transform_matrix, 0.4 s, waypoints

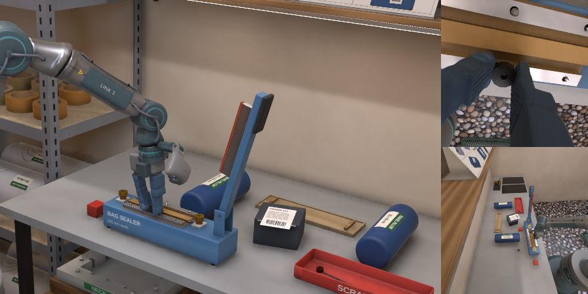R 376 -415 95, -4 -11 -99, -32 -94 12, 22. Base. Camera -1102 -1032 854, 90 28 -34, 31 -95 4
matrix: 0.945 -0.324 -0.037 0.376 -0.326 -0.938 -0.113 -0.415 0.002 0.119 -0.993 0.095; gripper: 0.022
base: 0.000 0.000 0.000

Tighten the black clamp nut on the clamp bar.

matrix: 0.930 -0.366 -0.047 0.375 -0.368 -0.922 -0.115 -0.415 -0.001 0.124 -0.992 0.096; gripper: 0.000
